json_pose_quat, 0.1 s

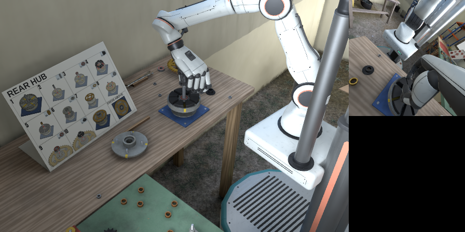R 417 254 92, 2 7 -100, -96 -26 -3, 8, tips 24 47 155, 25 90 156, 9 62 106, -14 57 94, -30 56 84. Base. Camera -482 1052 957, 61 -47 -64, -62 -78 -1
{"arm": {"position": [0.417, 0.254, 0.092], "rotation": [0.033, -0.794, 0.607, 0.015], "gripper": 0.008, "thumb": [0.024, 0.047, 0.155], "index": [0.025, 0.090, 0.156], "middle": [0.009, 0.062, 0.106], "ring": [-0.014, 0.057, 0.094], "little": [-0.030, 0.056, 0.084]}, "base": [0.000, 0.000, 0.000]}

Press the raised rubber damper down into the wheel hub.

{"arm": {"position": [0.415, 0.252, 0.092], "rotation": [0.013, -0.825, 0.564, -0.022], "gripper": 0.005, "thumb": [0.024, 0.051, 0.155], "index": [0.024, 0.091, 0.156], "ring": [-0.014, 0.058, 0.094]}}
